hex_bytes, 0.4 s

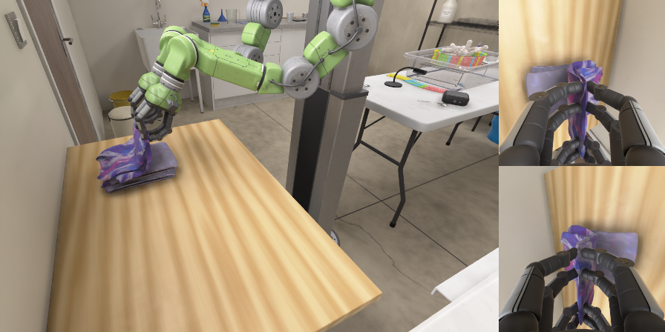R -338 366 794, -49 84 -25, 74 55 38, 1, tips 18 -11 144, 18 6 142, -18 6 143, -18 -11 145. L -284 366 686, -49 84 -25, -75 -55 -38, 3, tips 19 12 145, 18 -7 142, -18 -7 143, -18 11 145. Base. Camera 518, 1 57 82, 100 -1 0

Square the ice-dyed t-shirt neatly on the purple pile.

80662D7908337F1809FFF8008008008008008008008008008008008007FF9D078D7B9804804FFF800800800800800800800800800800800800800800800
